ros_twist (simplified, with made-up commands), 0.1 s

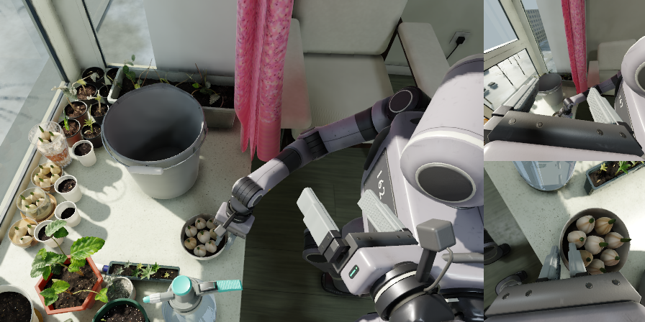R 471 -34 57, 26 28 -92, 93 -33 16, 20. L 296 120 620, 37 -89 -25, -89 -26 -36, 94. Camera 422 365 1060, 2 -56 -83, -100 -8 3

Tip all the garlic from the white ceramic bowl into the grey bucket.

right_twist: {linear: {x: -0.023, y: 0.012, z: -0.005}, angular: {x: 0.00, y: 0.00, z: 0.00}}
right_gripper: {position: 0.020}
left_twist: {linear: {x: 0.000, y: 0.000, z: 0.000}, angular: {x: 0.00, y: 0.00, z: 0.00}}
left_gripper: {position: 0.094}
